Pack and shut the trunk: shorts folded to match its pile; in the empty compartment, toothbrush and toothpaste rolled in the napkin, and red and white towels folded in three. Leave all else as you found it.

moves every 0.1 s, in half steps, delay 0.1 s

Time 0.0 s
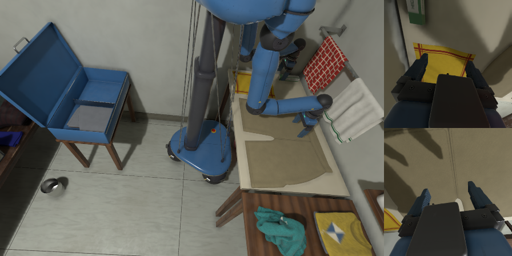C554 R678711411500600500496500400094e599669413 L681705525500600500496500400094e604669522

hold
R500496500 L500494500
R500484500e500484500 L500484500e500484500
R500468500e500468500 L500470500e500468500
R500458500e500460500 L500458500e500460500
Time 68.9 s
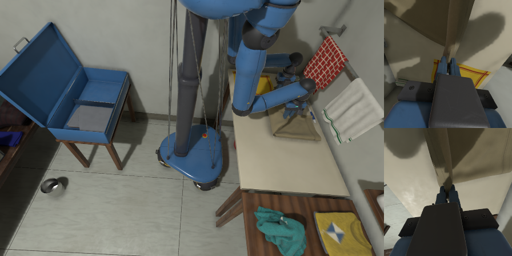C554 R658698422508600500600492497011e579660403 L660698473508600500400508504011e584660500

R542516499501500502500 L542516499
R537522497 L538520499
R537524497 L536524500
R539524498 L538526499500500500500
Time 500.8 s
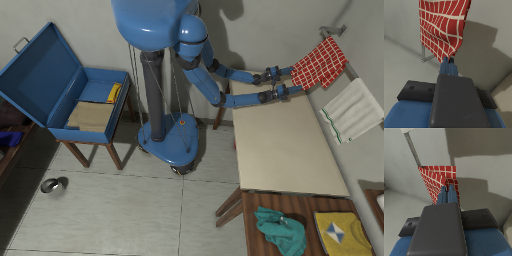C554 R682680466586449496550586498006e556697446 L682679509586449496551586498002e554701530

hold
hold
hold
hold
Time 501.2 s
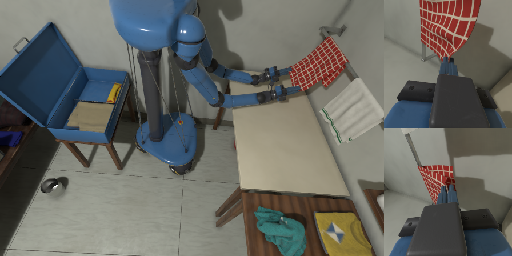C554 R684682466587450496550587498006e557697446 L683681509587450496550587498002e555701530

hold
hold
hold
hold
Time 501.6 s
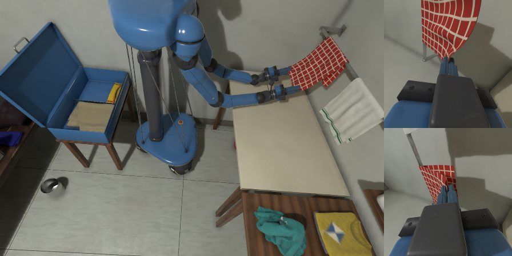C554 R683681466587450496550587498006e556697446 L682680509586450496550586498002e554701530

hold
hold
hold
hold
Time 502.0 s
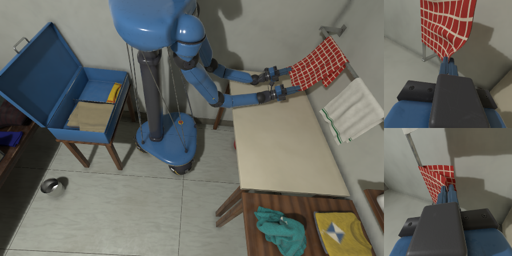C554 R683681466586450496550587498006e556697446 L682680509586450496550586498002e554701530

R496502502500492504500 L495502503500504504500
R493500504498482510500 L487504504501510511500
R489498505499478512500 L482502504502512513500
R489498505499478512500 L482500504501512511500
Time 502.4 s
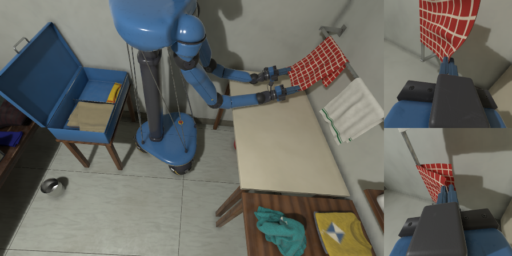C554 R682681467589454504546589502006e552700444 L681681510589454492545589496002e550703532

R491500504499478512500 L484502504501512511500
R491502504499480512500 L485506505503510514500
R481510503498488519500 L479510506503504519500
R471516501495496525500 L470516504503502523500
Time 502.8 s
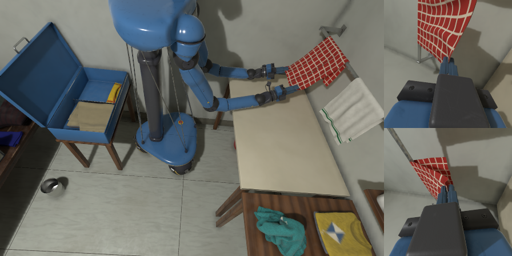C554 R680682468591464518536593507006e546703440 L677682511592464484535593494002e543706534

R465516502493498526500 L467518501504502525500
R466518504495498525500 L465518502506500526500
R468518503495498525500 L466518499506500526500
R467520501495498527500 L467520501504502527500
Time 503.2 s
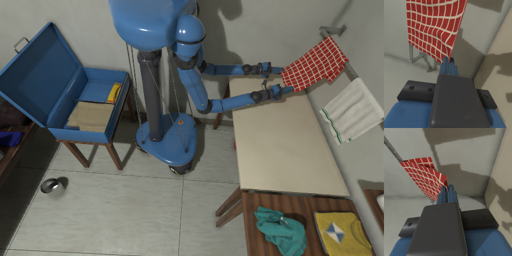C554 R672686468596484521516599503006e538707439 L670686511597483483517599498002e534709536

R465520502495498527500 L467520501504502527500
R463520503493498526500 L464520500504500527500
R462520501493500521500 L462520501504500525500
R462524501496500520500 L462524501504502521500
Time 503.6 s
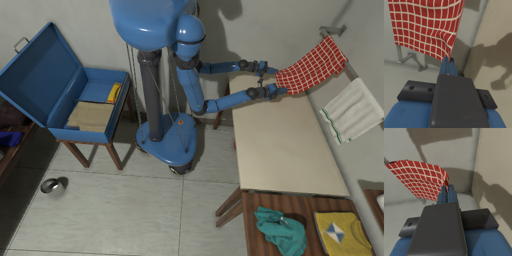C554 R664690468597504523496600499006e531709438 L662690511598504482496600500002e528711537

R461526502496498520500 L461526502504502518500
R461526502496498518500 L461526502504502518500
R461524502496498518500 L461524502503502519500
R458526501496498518500 L458524501503500519500
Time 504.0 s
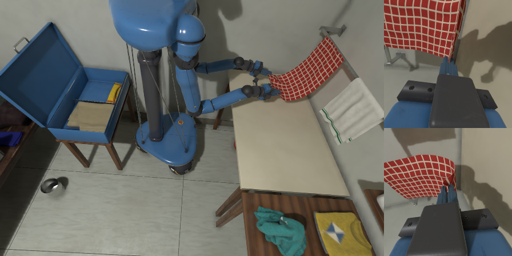C554 R655696469595519523481598496006e525711437 L653696512596519481482598504002e522712538

R454528503496500518500 L453530501504498518500
R450532503496504515500 L452534502504498516500
R450534503496506515500 L450534503503498514500
R450534503496504515500 L449534501503498514500
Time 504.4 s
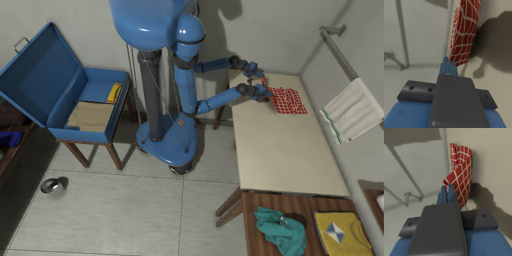C554 R646702469593530522470595493006e520712436 L644702512594530482470595506002e516712539

R449534501498504514500 L449534501503498514500
R447536502498506514500 L449534501504496516500
R450534503497504513500 L450532503503496514500
R452530502496504511500 L452532502501498511500
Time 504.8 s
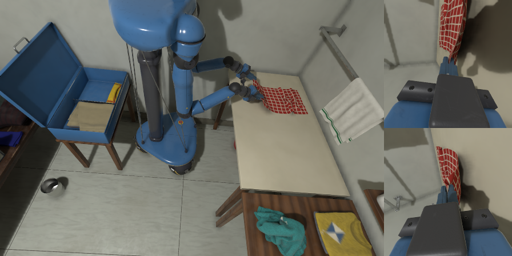C554 R633711470589542517459591493006e509713433 L631711513589542486458591507002e504712542

R453532501497504513500 L452532502501500511500
R453532504499502512500 L452532502501498511500
R452532502498504510500 L453532501501498511500
R452530502498504510500 L452530502503498510500
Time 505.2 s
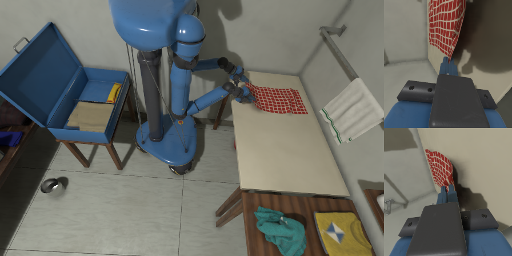C554 R622718470586550514451587492006e502712430 L620718513586550487451587507002e495711545

R450528503498502510500 L450528503502498508500
R447526502499502507500 L449526501502498508500
R447524502499502507500 L447524502502500508500
R452522502499502507500 L449522501499500507500
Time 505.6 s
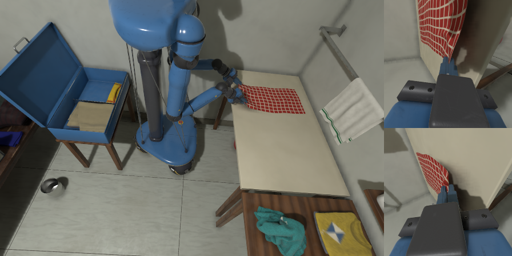C554 R611724470583555511445583493006e494711424 L608724513583555489445583508002e486709550

R471514501 L470514502
R491504500 L491504500501500502500
hold
hold
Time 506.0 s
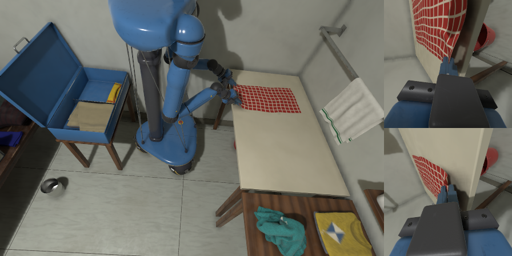C554 R606727470581557510443582493006e492711422 L603726514581557489443582508002e483708552

hold
hold
hold
hold
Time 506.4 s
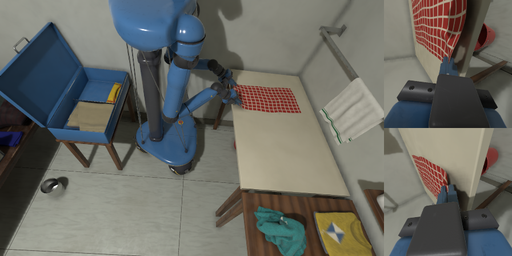C554 R606727470581557511443582493006e492711423 L603726514581557489443582508002e483708552

R500500500
hold
L500500500
hold
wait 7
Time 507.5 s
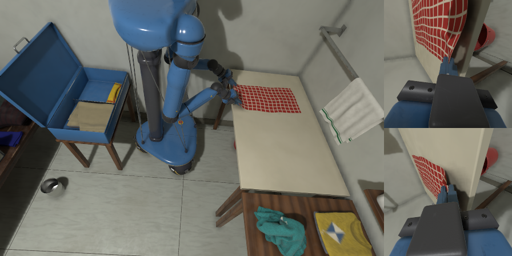C554 R606727470581557511443582493006e492711422 L603727514581557489443582508002e484708552

hold
hold
hold
hold
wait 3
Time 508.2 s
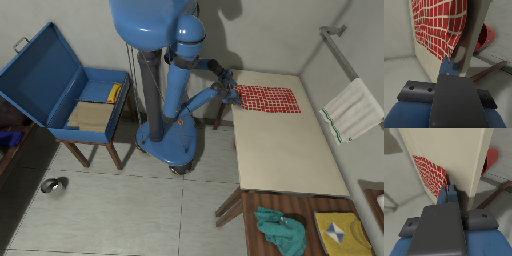C554 R606727470581557511443582493006e492711422 L603727514581557489443582508002e484708552

hold
hold
hold
hold
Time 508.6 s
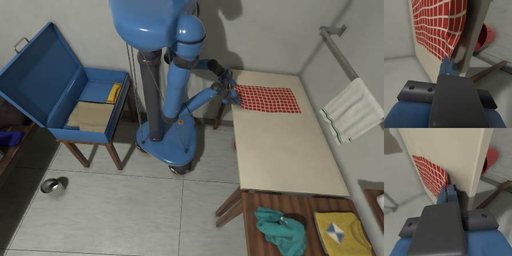C554 R606727470581557511443582493006e492711422 L603727514581557489443582508002e484708552

hold
hold
hold
hold
hold
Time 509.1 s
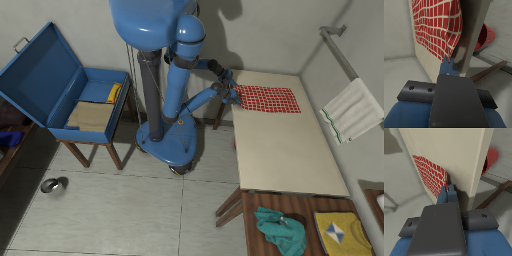C554 R606727470581557511443582493006e492711422 L603727514581557489443582508002e484708552

hold
hold
hold
hold
hold
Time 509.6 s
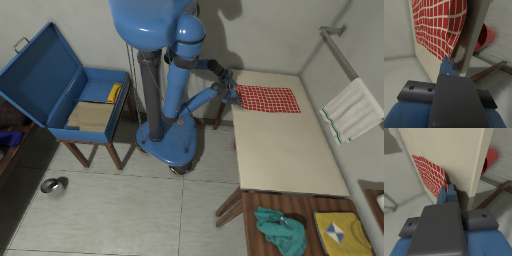C554 R606727470581557511443582493006e492711422 L603727514581557489443582508002e484708552

hold
hold
hold
R500498500500500500516 L500500500500500500520
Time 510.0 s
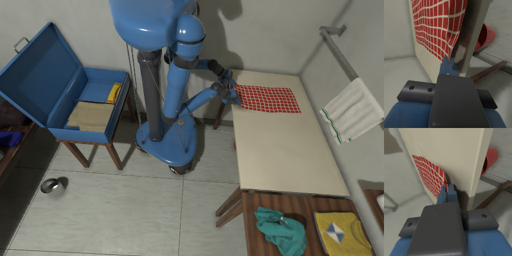C554 R606727470581557511443582493006e492711422 L603727514581557489443582508002e484708552

hold
R500500500
hold
hold
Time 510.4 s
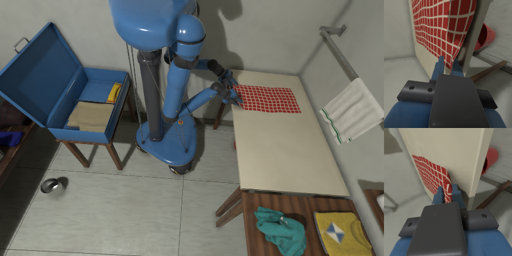C554 R606727470581557511443582493022e492711422 L603727514581557489443582508022e483708552

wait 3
R500498500 L500498500
R496498500 L496496500
R489496501 L489496501
R483496502499500503500 L483498502501500502500
R480496501500500504500 L480498501500500504500
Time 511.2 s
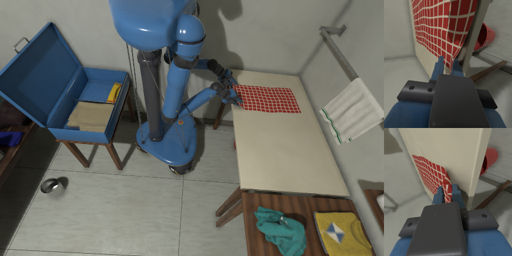C554 R604726471581557511443582493022e491710421 L601726514581558489443582508022e482707553

R482496500499500507500 L482496500501500506500
R482498500499500507500 L482496500501500506500
R485494501499498507500 L482494500501502506500
R485490501499498507500 L487490500500502509500
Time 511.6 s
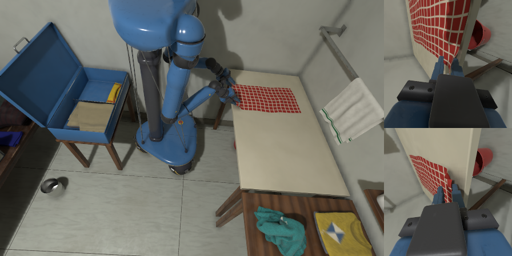C554 R600725471578561510439579492022e491710421 L597725514578561489439579508022e481706554

R487486502499500507500 L489488501501500511500
R489486501498500510500 L489486501502500508500
R493490499 L491490500501500506500
R497496499499500503500
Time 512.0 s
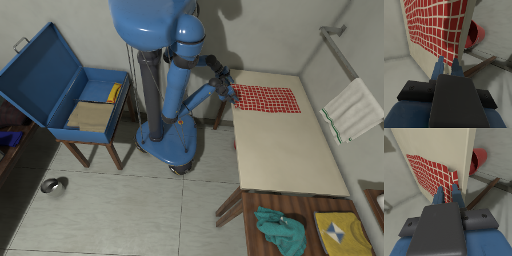C554 R597722471574566510434575491022e492711421 L594723514574566490434575509022e482707554

hold
hold
R500498500 L500498500
R500490500e500492500 L500490500e502492499
R500478500e500478500 L500478500e502478499
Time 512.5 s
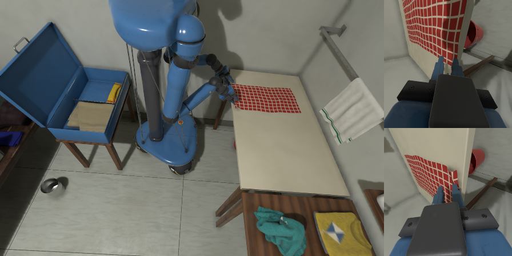C554 R597722471574567510434574491022e492710422 L594722514574567490434574509022e483707553

R500464500e500466500 L500464500e502466499
R500454500e504462503 L500452500e504462498
R500450500e504462503 L500450500e504462498
R500456500e501460502 L500456500e502462499
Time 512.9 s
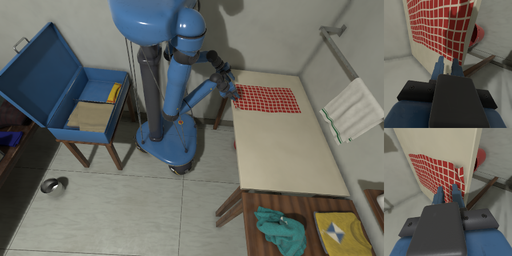C554 R597715471574567510434574491022e493704422 L594714514574567489434574509022e483701553

R500462500e500460500 L500462500e500460500
R500462500e500460500 L500464500e500460500
R500460500e500460500 L500460500e500460500
R500460500e500460500 L500460500e500460500
